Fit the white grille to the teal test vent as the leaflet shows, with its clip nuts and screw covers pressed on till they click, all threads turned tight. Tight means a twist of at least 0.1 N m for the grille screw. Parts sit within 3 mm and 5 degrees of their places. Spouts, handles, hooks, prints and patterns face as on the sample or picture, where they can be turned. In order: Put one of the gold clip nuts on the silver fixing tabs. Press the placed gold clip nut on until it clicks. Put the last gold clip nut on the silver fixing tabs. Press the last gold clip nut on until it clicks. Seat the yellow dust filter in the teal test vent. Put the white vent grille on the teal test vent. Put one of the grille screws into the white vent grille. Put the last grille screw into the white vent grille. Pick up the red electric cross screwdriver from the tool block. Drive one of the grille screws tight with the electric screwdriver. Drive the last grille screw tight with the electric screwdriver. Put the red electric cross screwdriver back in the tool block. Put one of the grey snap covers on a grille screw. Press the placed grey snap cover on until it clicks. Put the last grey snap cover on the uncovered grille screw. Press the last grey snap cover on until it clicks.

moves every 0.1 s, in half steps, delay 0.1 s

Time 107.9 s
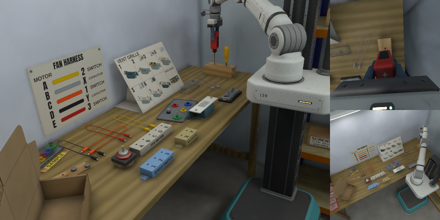C524 R573596731500600501561499579043e594522642

hold
R500498498
hold
R498512498
R498534498
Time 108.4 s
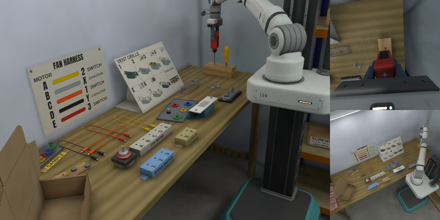C524 R573596731500600500561500579043e594522642

R498552498
R500558498
R500550496
R500536496
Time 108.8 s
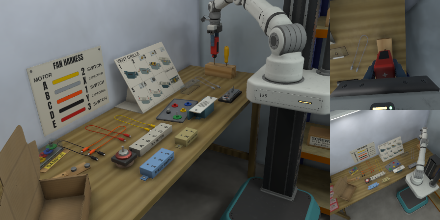C524 R573606731501600501561499579043e593525643

R498518496
hold
hold
hold
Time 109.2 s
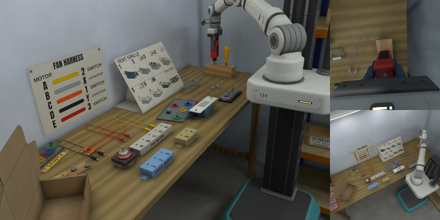C524 R573610731501600501561499579042e593527643

R498498498498500502514
hold
hold
hold
hold
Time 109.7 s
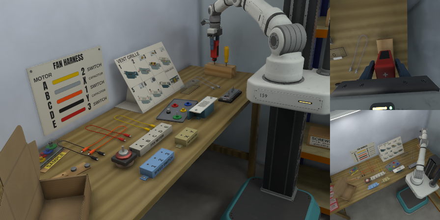C524 R573610731500600500561500579056e593527644

hold
R500486500
R500464500
R500436500
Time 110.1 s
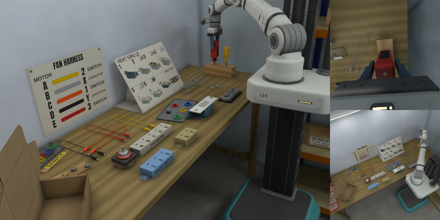C524 R573608731500600500561500579056e593527644

R500418500
R495410492
R486416477
R468440449500498500500
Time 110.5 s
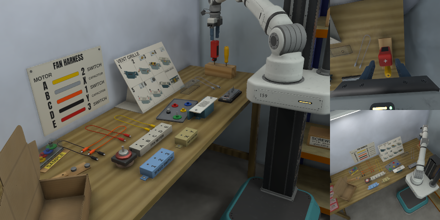C524 R572592730500600500561500579056e594521641

R447476417
R430506394500498500474
R425518381
R426522379
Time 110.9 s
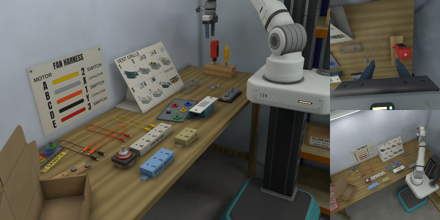C524 R561589713500600501560500580056e590504631

R426522379
R423522381
R423522381
R424522379498498500500
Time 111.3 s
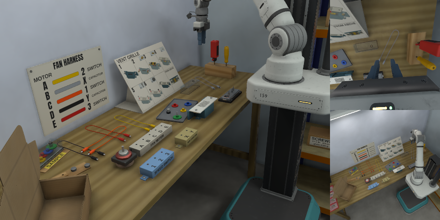C524 R546593689500600501560499580030e584492617

R426522379
R426522379
R423524381
R423524381
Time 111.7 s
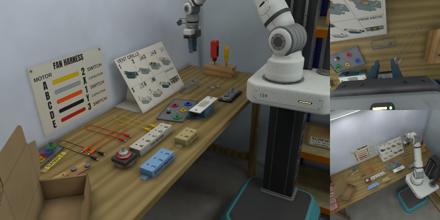C524 R531598664500600500559499580030e577486606

R423526381
R425526381
R425526381
R425526381500498502500
